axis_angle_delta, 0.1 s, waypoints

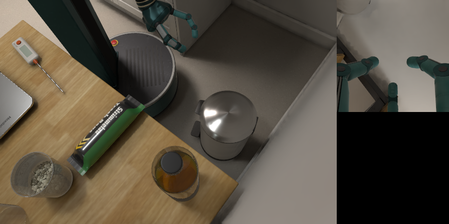R 317 -319 788, 63 -61 -48, 45 -22 87, 56, tips 0 -37 153, 31 18 152, -31 18 152. Camera 297 -823 1412, -7 41 -91, 99 -9 -12

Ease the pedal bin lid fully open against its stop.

position: 0.0 0.0 -3.0; rotation: 0.85 0.50 0.14 0.7; gripper: 5.6; thumb: 0.0 0.0 0.0; index: 0.0 0.0 0.1; middle: 0.0 0.0 0.1
